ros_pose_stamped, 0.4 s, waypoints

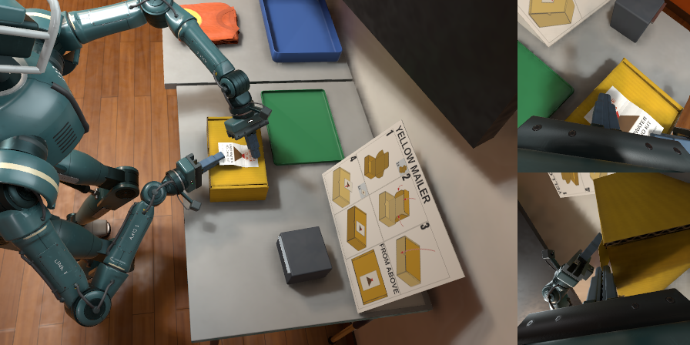R 499 -43 95, 85 52 0, 1 0 -100, 1. L 602 -32 96, 29 -51 -81, -86 -51 0, 0. Base. Camera 427 -673 1060, 16 51 -85, 99 -11 12
right_pose: {position: {x: 0.4985, y: -0.0431, z: 0.0954}, orientation: {x: -0.615, y: 0.345, z: -0.348, w: 0.617}}
right_gripper: {position: 0.0010}
left_pose: {position: {x: 0.6018, y: -0.0325, z: 0.0964}, orientation: {x: 0.826, y: -0.472, z: 0.267, w: 0.155}}
left_gripper: {position: 0.0000}
base: {forward: 0.0000, left: 0.0000, turn_left: 0.000}

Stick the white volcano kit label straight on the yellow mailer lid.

right_pose: {position: {x: 0.4638, y: -0.0459, z: 0.1016}, orientation: {x: -0.616, y: 0.343, z: -0.347, w: 0.618}}
right_gripper: {position: 0.0176}
left_pose: {position: {x: 0.6015, y: -0.0316, z: 0.0926}, orientation: {x: 0.827, y: -0.472, z: 0.264, w: 0.154}}
base: {forward: 0.0001, left: 0.0001, turn_left: 0.000}
